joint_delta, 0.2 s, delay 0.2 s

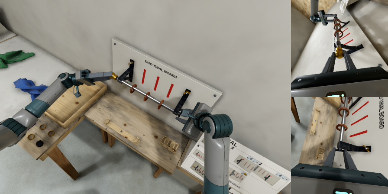R joints 47 21 -27 106 50 -95 125, 702 -100 318, 43 44 -79, 86 4 50, 33. L joints 16 31 1 81 135 -60 -26, 678 306 318, 54 -79 29, 51 3 -86, 34. Torso joints 910. Base. Camera 231 -115 951, 56 25 -79, 56 -82 14

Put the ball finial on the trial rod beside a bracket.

R500499499498500502499490 L504501503491503490495491 B500500500
